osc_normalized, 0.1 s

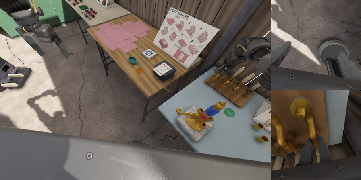R 704 -526 59, 27 -29 -92, 72 69 0, 14. L 474 422 314, 0 0 -100, 0 -100 0, 110. Base. Camera 120 9 637, 54 7 -84, 12 -99 0

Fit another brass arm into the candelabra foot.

[0.002, -0.001, 0.019, 0.000, 0.000, 0.000, 1.00, 0.000, 0.000, 0.000, 0.000, 0.000, 0.000, -1.00, 0.000, 0.000, 0.000]
